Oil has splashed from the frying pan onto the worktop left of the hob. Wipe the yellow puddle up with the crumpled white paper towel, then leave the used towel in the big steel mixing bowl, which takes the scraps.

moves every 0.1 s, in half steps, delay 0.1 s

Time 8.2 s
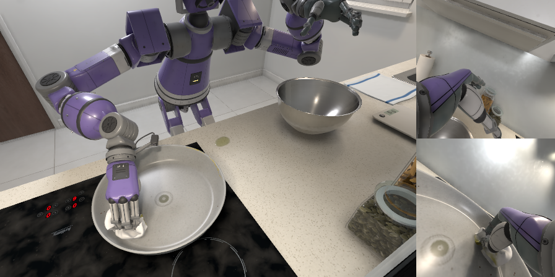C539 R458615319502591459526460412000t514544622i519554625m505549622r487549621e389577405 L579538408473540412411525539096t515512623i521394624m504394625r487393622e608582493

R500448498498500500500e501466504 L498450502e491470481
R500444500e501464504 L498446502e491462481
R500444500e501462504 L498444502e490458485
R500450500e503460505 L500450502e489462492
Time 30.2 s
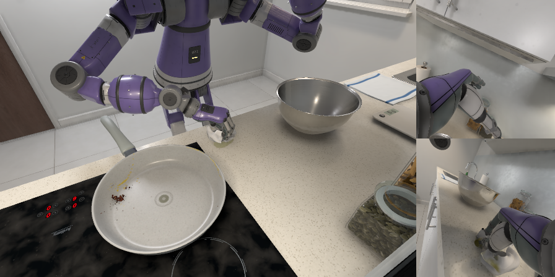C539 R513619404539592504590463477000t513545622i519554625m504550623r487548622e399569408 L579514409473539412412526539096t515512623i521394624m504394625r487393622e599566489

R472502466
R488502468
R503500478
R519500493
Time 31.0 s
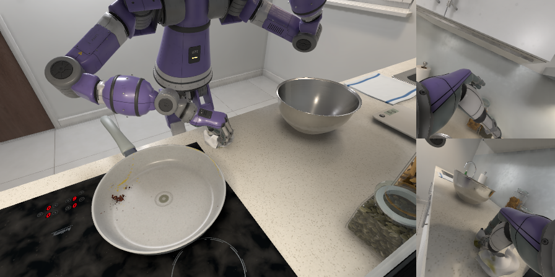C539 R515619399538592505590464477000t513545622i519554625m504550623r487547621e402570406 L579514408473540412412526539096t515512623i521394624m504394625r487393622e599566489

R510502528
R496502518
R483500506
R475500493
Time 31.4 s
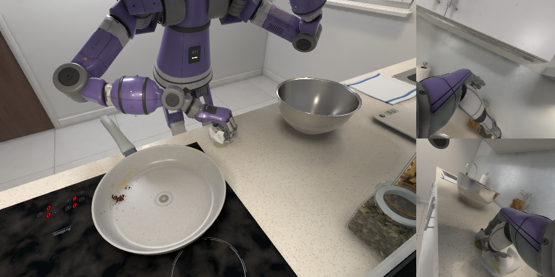C539 R516619404539592504590463477000t513545622i519554625m504550623r487548622e401572408 L579514408473539412412526539096t515512623i521394624m504394625r487393622e599566489

R472502484
R475502476
R481500475
R493500479
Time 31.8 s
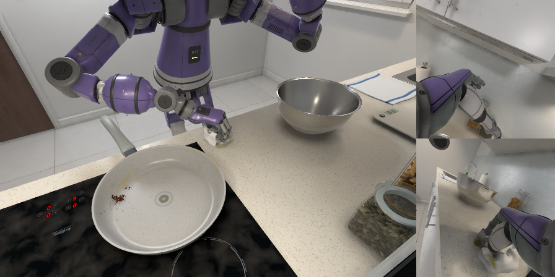C539 R511619401539592504590463477000t513545622i519554625m504550623r487548622e398567408 L579514409473539412412526539096t515512623i521394624m504394625r487393622e599566489

R502502484
R513502494
R520500505
R524500513
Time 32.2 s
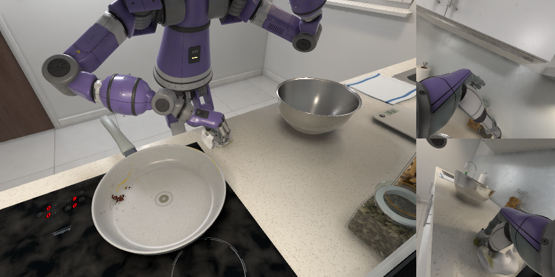C539 R512619398539592504590463477000t513545622i519554625m504550623r488547621e399567407 L579514408473540412412526539096t515512623i521394624m504394625r487393622e599566489

R525500522
R519500523
R511502524
R500502516
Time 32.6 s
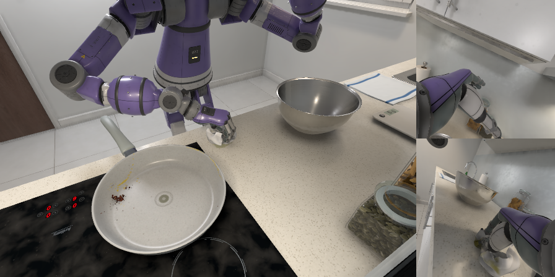C539 R516619402538592504590464476000t513545622i519554625m504550623r487548621e402572407 L579514408473540412412526539096t515512623i521394624m504394625r487393622e599566489

R489500509
R476500497
R470500486
R471502476
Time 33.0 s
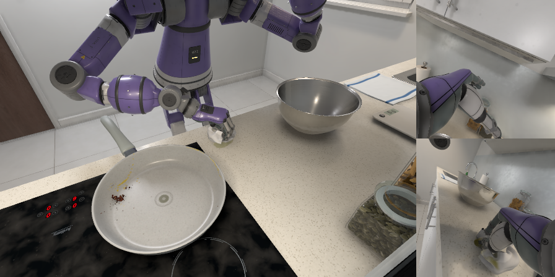C539 R513619403539592504590463477000t513545622i519554625m504550623r487548622e399569408 L580514408473539412412526539096t515512623i521394624m504394625r487393622e599566489

R478502467
R498498459502502500500
R514496454502506500500
R527494451500508500500
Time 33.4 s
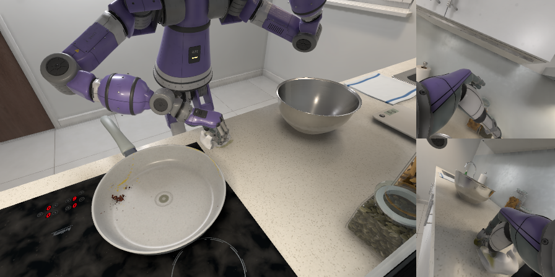C539 R510619396539592505590464475000t513545622i519554625m504550623r487548621e399565406 L579514409473539412412526539096t515512623i521394624m504394625r487393622e599566489

R527490449500510500500
R527486451500508500500
R524486455500508500500
R521488465498506500500
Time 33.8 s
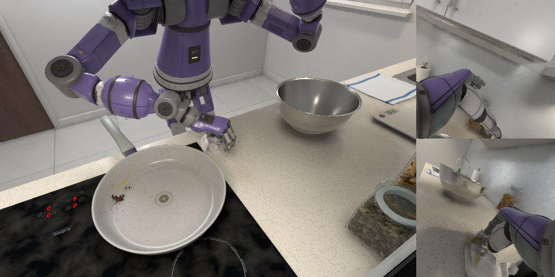C539 R516617386539592503588464470000t513545622i519554625m504550623r487548622e405566402 L579514408473540412412526539096t515512623i521394624m504394625r487393622e599566489

R513490476500506500500
R506494487
hold
hold
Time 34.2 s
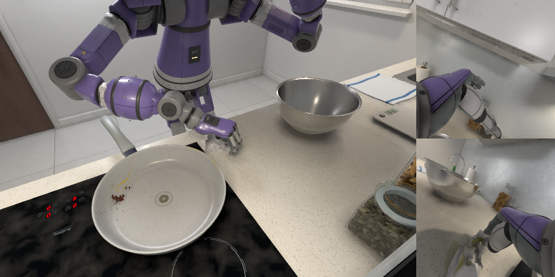C539 R518615381539592501587464467000t513545622i519554625m504549623r487548622e406566401 L579514408473539412412526539096t515512623i521394624m504394625r487393622e599566489

hold
hold
hold
hold
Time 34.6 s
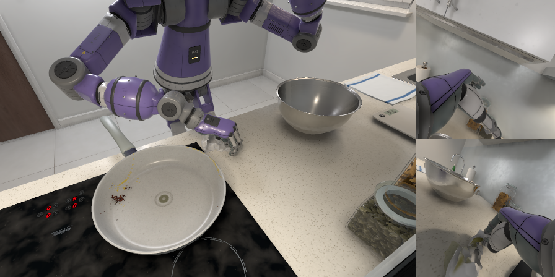C539 R518615381539592501587464467000t513545622i519554625m504549623r487548622e406566401 L579514408473539412412526539096t515512623i521394624m504394625r487393622e599566489

hold
hold
hold
hold
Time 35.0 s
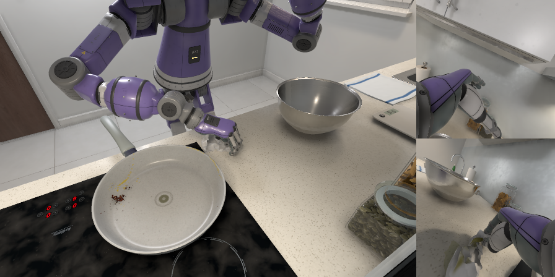C539 R518615381539592501587464467000t513545622i519554625m504549623r487548622e406566401 L579514408473539412412526539096t515512623i521394624m504394625r487393622e599566489

hold
hold
Rt505522489
R500498502t504513494i501490496m500502500r499506502
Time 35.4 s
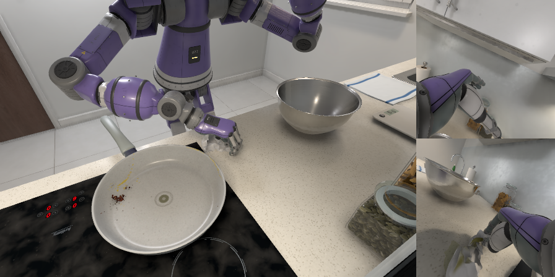C539 R518615381539592501587464467000t513545622i519554625m504549623r487548622e406566401 L579514408473539412412526539096t515512623i521394624m504394625r487393622e599566489

R500496502500502502500t502487503i502512502m500519504r499519503
R498492502499504504500t501465504i501529502m499536503r498534501
R497488504501506504500t502459503i500535500r500532499
R495486507501508506500t500469500i500524499m500518499r502519498
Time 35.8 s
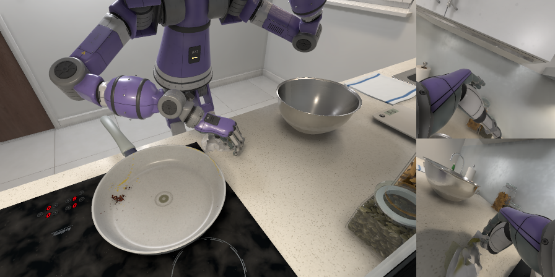C539 R518614382537593500587465465036t515524626i521573627m504576627r486574624e406567402 L579514408473539412412526539096t515512623i521394624m504394625r487393622e599566489

R493484509501510508500i500512499m501510499r502511498
R490484511503512510500i500504499r501507499
R488484511503512510500
R486484514503512510500
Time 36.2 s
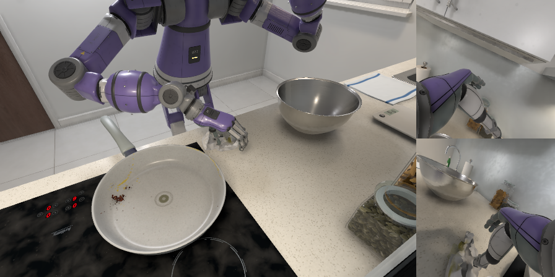C539 R516611384531595499586471458074t515502624i521591625m504590626r488591622e405567402 L579514408473539412412526539096t515512623i521394624m504394625r487393622e599566489

R482486516503514510500
R479488519502516512500
R479492519502514512500
R479494521503514510500
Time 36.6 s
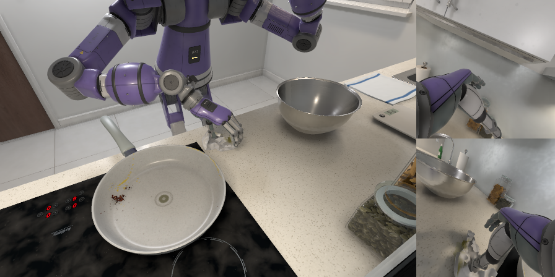C539 R512608387524597498583479449075t515502624i521591625m504591626r488592622e405567403 L579514408473539412412526539096t515512623i521394624m504394625r487393622e599566489

R481496520503512510500
R483496518501510510500
R486496514501508508500
R488498513501508506500
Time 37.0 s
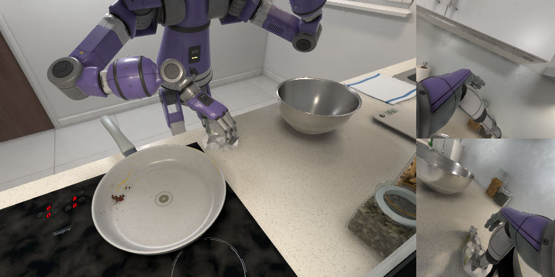C539 R508607391517599497580485442075t515502624i521591625m504591626r488592622e404567403 L579514408473539412412526539096t515512623i521394624m504394625r487393622e599566489

R493498507
R497500504502502502500
R498500502
hold
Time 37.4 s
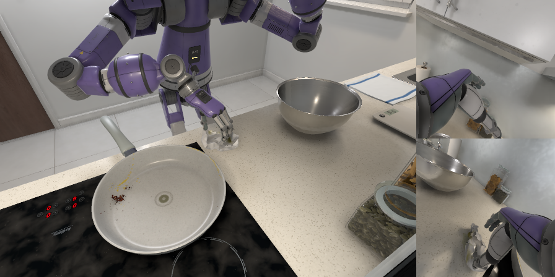C539 R506607392514599498578488439075t515502624i521591625m504591626r488592622e405567403 L579514408473539412412526539096t515512623i521394624m504394625r487393622e599566489

hold
hold
R500506500
R500514502
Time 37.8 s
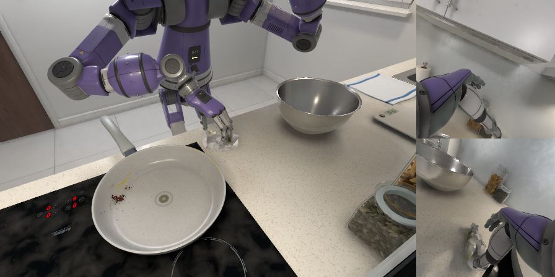C539 R506607392514599498578488439075t515502624i521591625m504591626r488592622e404567403 L579514408473539412412526539096t515512623i521394624m504394625r487393622e599566489

R501528504
R501536506
R499540506
R499536504500502500500
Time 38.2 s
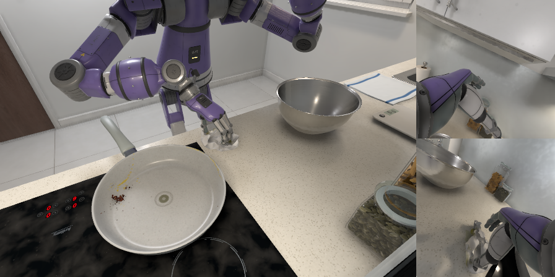C539 R506613393514599498579488439075t515502624i521591625m504591626r488592622e404570405 L579514408473540412412526539096t515512623i521394624m504394625r487393622e599566489

R499526504
R501516504
hold
R500502500
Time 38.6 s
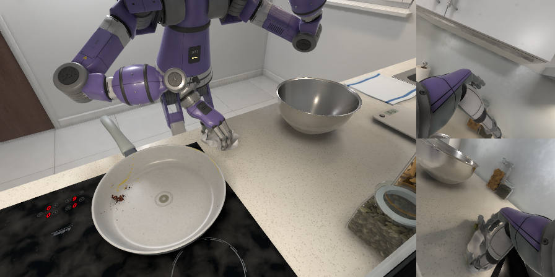C539 R506618394514599498578488439075t515502624i521591625m504591626r488592622e405572406 L579514408473540412412526539096t515512623i521394624m504394625r487393622e599566489

hold
Rt501503500i500496500m500497500r500498500
R500502500t500508500i500490500m500492500r500492500
Rt500512500i500487500m500488500r500489500
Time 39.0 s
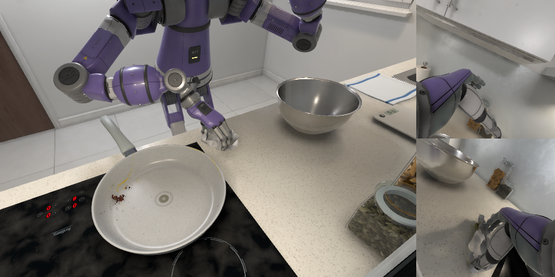C539 R506618394514599498578488439071t515503624i521589625m504589626r488591622e405572406 L579514408473539412412526539096t515512623i521394624m504394625r487393622e599566489

Rt500512500i500487500m500488500r500488500
Rt500511500i500488500m500488500r500488500
Rt500510500i500488500m500487500r500488500
Rt500510500i500489500m500487500r500487500
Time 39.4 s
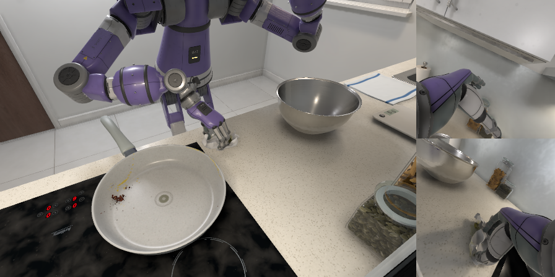C539 R506618394514599498578488439041t515517624i521572625m504574626r488575622e405572406 L579514408473540412412526539096t515512623i521394624m504394625r487393622e599566489

Rt500510500i500489500m500487499r500487500
Rt500511500i500490500m500494499r500489500
Rt500511500i500495500m500494500
Rt500504499m500498500r500494500
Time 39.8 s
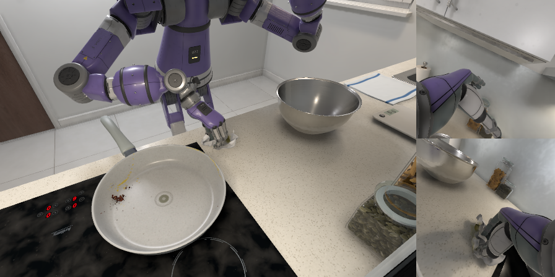C539 R506618394514599498578488439016t515529625i521559625m504561625r487560622e405572406 L579514408473539412412526539096t515512623i521394624m504394625r487393622e599566489

Rt501515495i500491497m500493498r500493500
Rt503525490i499483494m500490496r500493500
Rt503526488i499483493m500490496
Rt503521490
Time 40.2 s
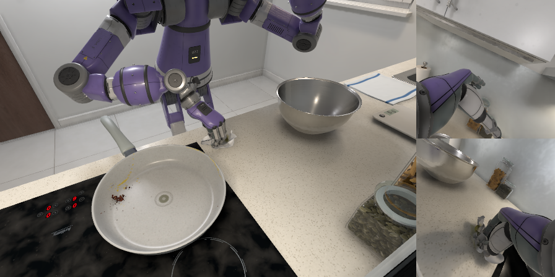C539 R506618394514599498578488439000t515540622i521554624m504554624r487552622e405572406 L579514408473539412412526539096t515512623i521394624m504394625r487393622e599566489

Rt502519492i499487495m500494498r500498499
Rt502515494i499488496
Rt501512496i499490497m501495499r500498500
R500502500t501509497i500492497m501496499r500498500
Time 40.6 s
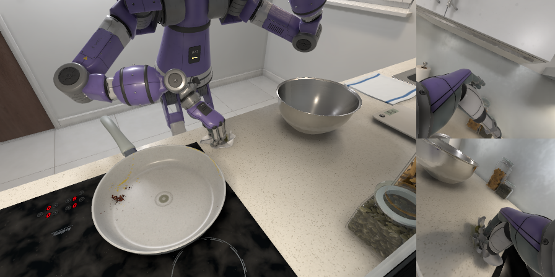C539 R506618394514599498578488439000t515539622i520553625m504552624r487550621e405572406 L579514408473539412412526539096t515512623i521394624m504394625r487393622e599566489

Rt501506499i500494499m500497500r500498500
Rt500504500i500495499m500498500
Rt500502500i500497499r500499500
Ri500497499
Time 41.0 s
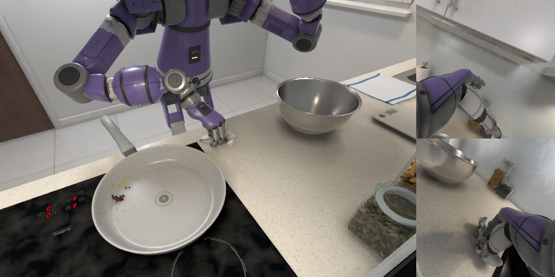C539 R506618394514599498578488439000t515538624i521552625m504552625r487548622e405572406 L579514408473539412412526539096t515512623i521394624m504394625r487393622e599566489

Rt500502499
R500502500t500501500
Rt500501500i500498500
Rt500501500
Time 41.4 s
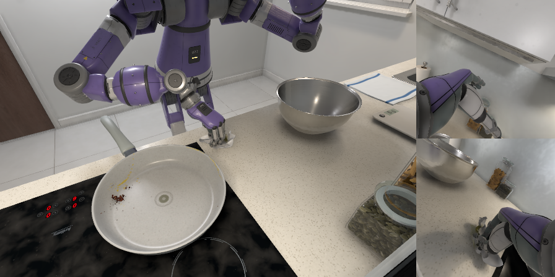C539 R506618394514599498578488439000t515537624i521552625m504551625r487547622e405572406 L579514408473539412412526539096t515512623i521394624m504394625r487393622e599566489

Rm500499500
Rt500501500
R500502500
Rm500499500
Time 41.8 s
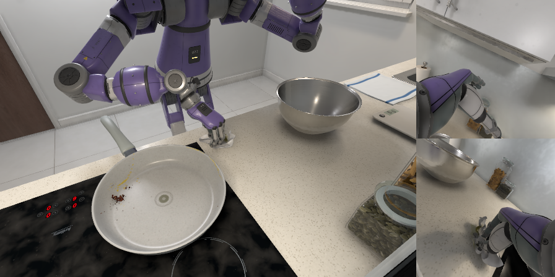C539 R506618394514599498578488439000t515537624i521551626m504551625r487547622e405572406 L579514408473539412412526539096t515512623i521394624m504394625r487393622e599566489

hold
Rm500499500
R500502500
hold
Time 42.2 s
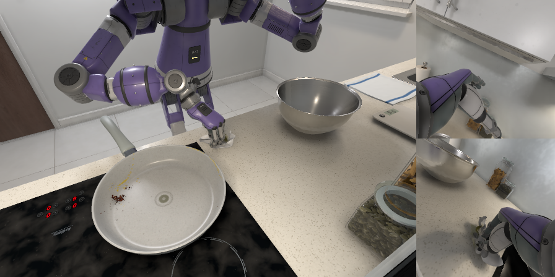C539 R506618394514599498578488439000t515537625i521551626m504551626r487547622e405572406 L579514408473539412412526539096t515512623i521394624m504394625r487393622e599566489

hold
Rt500504499i500497499m500498499
Rt501513496i499492497m500496498
Rt502523491i499486494m500493496
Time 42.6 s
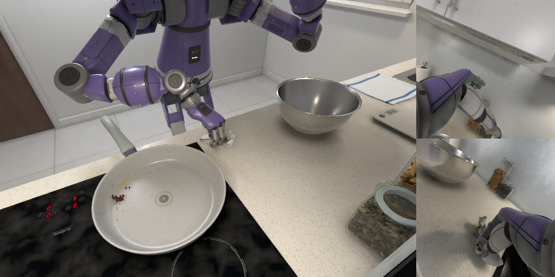C539 R506618394514599498578488439000t515537624i521551626m504550625r487547622e405572406 L579514408473539412412526539096t515512623i521394624m504394625r487393622e599566489

Rt503531485i498481491m501490495
R500502500
hold
Rt504529486
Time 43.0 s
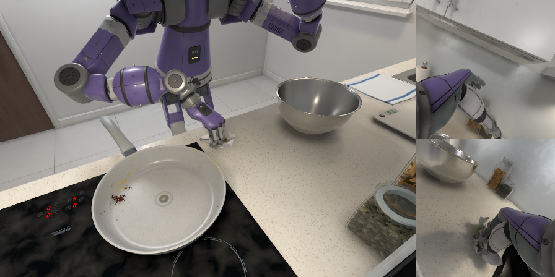C539 R506619394514599498578488439000t515539624i522551626m505550625r487547622e405572406 L579514408473539412412526539096t515512623i521394624m504394625r487393622e599566489

hold
hold
Ri497481491
hold
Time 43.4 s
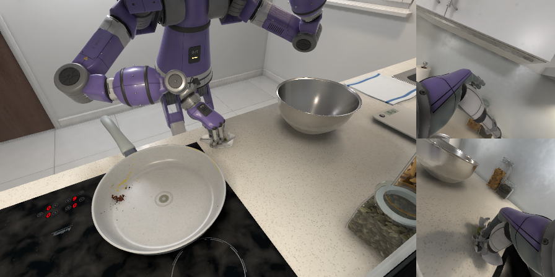C539 R506619394514599498578488439000t515539624i522551626m505550625r487547622e405572406 L579514408473539412412526539096t515512623i521394624m504394625r487393622e599566489

R504500501498494498500
R508498501499488492500
R512494502498478486500
R516490500496470481500
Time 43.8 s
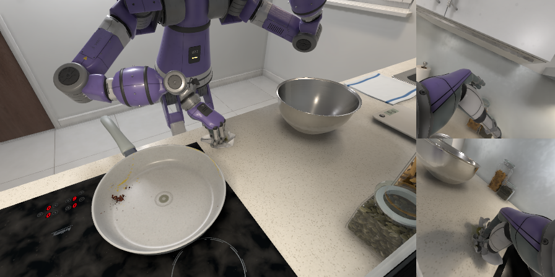C539 R508618394518598498581485444000t515539624i522550626m505550625r487547622e403571406 L579514408473539412412526539096t515512623i521394624m504394625r487393622e599566489

R520492499497468479500
R524498501497466479500t504530486
R526506504497466479500
R528510502497466479500m500490495
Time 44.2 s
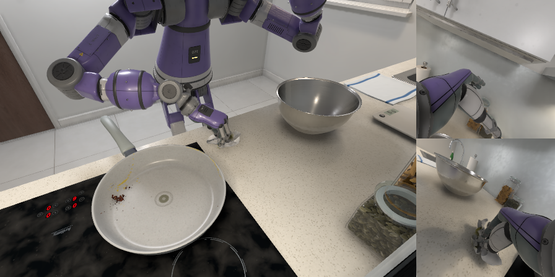C539 R512617395531595501589471465000t515539624i522550626m505550625r487547622e402567405 L579514408473539412412526539096t515512623i521394624m504394625r487393622e599566489

R527510508498478486500
R524504517
R510504528
R498502528500500500500
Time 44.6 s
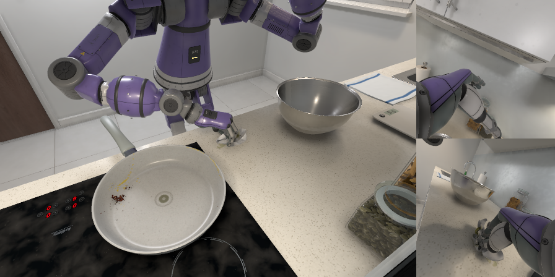C539 R518618397539592505590463477000t516540624i523550626m508550626r487547622e404568404 L579514408473540412412526539096t515512623i521394624m504394625r487393622e599566489

R483502520
R470504510
R464502495
R464502483
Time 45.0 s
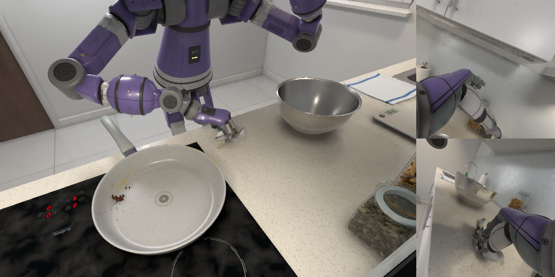C539 R514618401539592505590463477000t516540624i523550626m508550626r487547622e400567406 L580514408473539412412526539096t515512623i521394624m504394625r487393622e599566489

R474504472
R488502470
R504502474
R519504480
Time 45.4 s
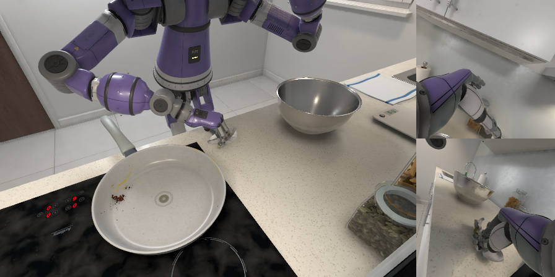C539 R510618396539592505590463477000t516540624i523550626m508550626r487547622e399562404 L579514409473539412412526539096t515512623i521394624m504394625r487393622e599566489

R529502492
R534502505
R532502517
R523502523
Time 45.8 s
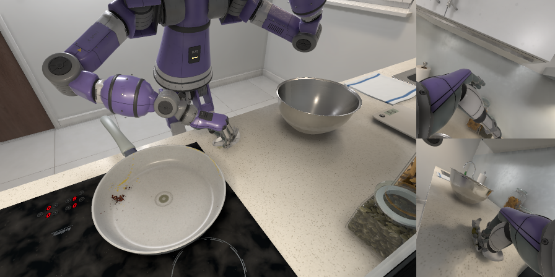C539 R516618395539592505590463477000t516540624i523550626m508550626r487547622e403566403 L579514408473540412412526539096t515512623i521394624m504394625r487393622e599566489

R509502525
R495502524
R484502516
R477502507
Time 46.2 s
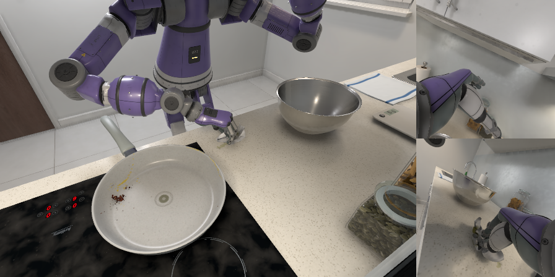C539 R517618399539592505590463477000t516540624i523550626m508550626r487547622e402568405 L579514408473539412412526539096t515512623i521394624m504394625r487393622e599566489

R475502494
R476504487
R483504479
R493502479
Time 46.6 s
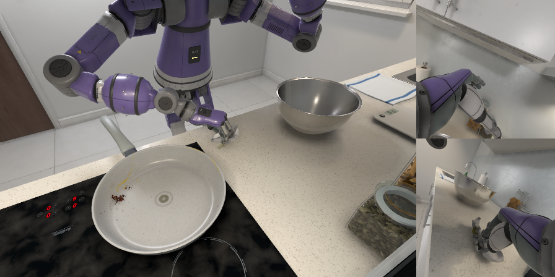C539 R512618398539592505590463477000t516540624i523550626m508550626r487547622e399565405 L579514409473539412412526539096t515512623i521394624m504394625r487393622e599566489

R502502482
R512502486
R519502493
R524502501
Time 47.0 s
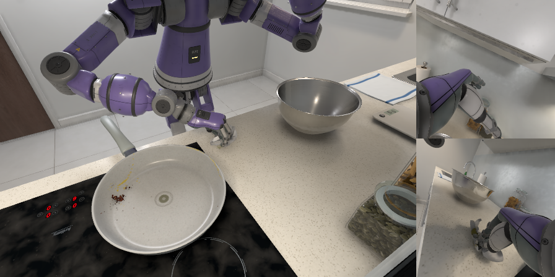C539 R513618395539592505590463477000t516540624i523550626m508550626r487547622e401564404 L579514409473540412412526539096t515512623i521394624m504394625r487393622e599566489

R525504511
R520504519
R511502524
R499502522
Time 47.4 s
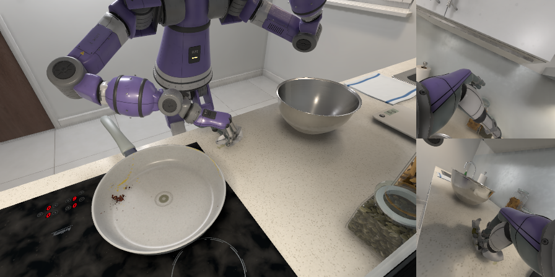C539 R517618397539592505590463477000t516540624i523550626m508550626r487547622e404568404 L579514408473539412412526539096t515512623i521394624m504394625r487393622e599566489

R488502516
R477502509
R472502498
R469502488
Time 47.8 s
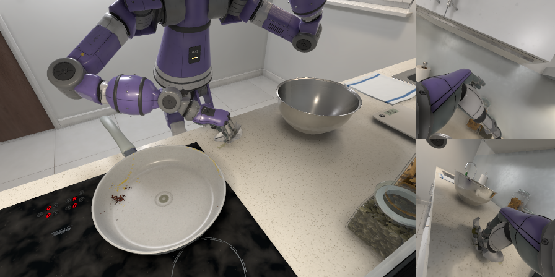C539 R514618400539592505590463477000t516540624i523550626m508550626r487547622e400567406 L580514409473539412412526539096t515512623i521394624m504394625r487393622e599566489

R477502477
R488502472
R504504474
R517504478e521494483
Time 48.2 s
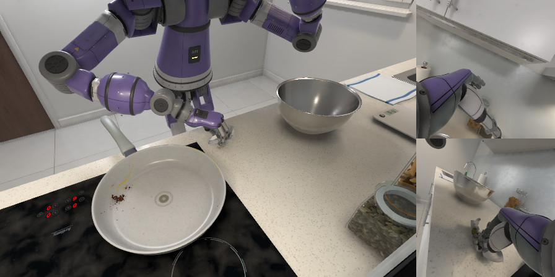C539 R510618396539592505590463477000t516540624i523550626m508550626r487547622e399563405 L579514409473539412412526539096t515512623i521394624m504394625r487393622e599566489

R530502490
R536502503
R534502517
R527502526
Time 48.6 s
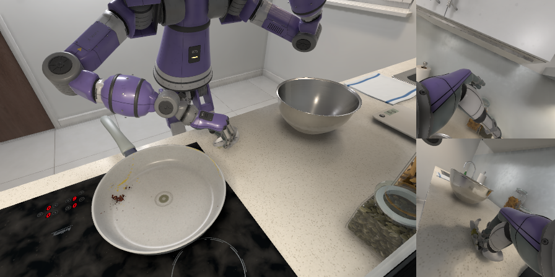C539 R516618394538592505590464477000t516540624i523550626m508550626r487547622e404565402 L579514408473540412412525539096t515512623i521394624m504394625r487393622e599566489

R512502530
R496502528
R481502520
R471502508
